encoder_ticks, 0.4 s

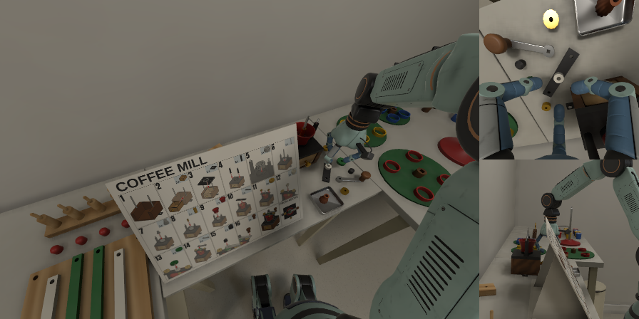R joints 15 14 101 4 55 -85, 439 -120 66, -1 1 -100, 37 93 0, 46, tips 0 -37 139, 25 14 133, -24 14 133. Torso joints 195. Camera 52 209 557, 61 0 -79, -1 -100 0
2223,2210,3193,2090,2679,1076,46,0,-37,139,25,14,133,-24,14,133,195

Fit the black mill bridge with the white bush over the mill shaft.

2221,2246,3225,2092,2610,1072,37,0,-32,137,22,13,132,-20,11,132,195
